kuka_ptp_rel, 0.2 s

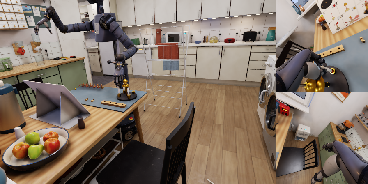R joints 85 19 -57 90 49 -103 55, 607 -59 1314, 0 0 -100, 100 0 0, 96, tips 15 -12 123, 21 106 124, 4 106 125, -13 107 122, -28 104 102. L joints -35 20 47 100 31 -50 11, 224 619 881, 0 0 -100, -69 -73 0, 3, tips 15 -37 124, 25 -55 125, 6 -55 125, -10 -43 56, -22 -42 51. Torso joints 867. Base. Camera 718 1753 1270, -48 -80 -35, -84 53 -7

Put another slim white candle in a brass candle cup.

R: PTP_REL {A1 -0.01, A2 0.02, A3 0.01, A4 0.08, A5 0.00, A6 -0.03, A7 0.04}
L: PTP_REL {A1 0.11, A2 -1.56, A3 -0.33, A4 -0.34, A5 -1.26, A6 3.12, A7 -0.55}
L: GRIP(0.0)
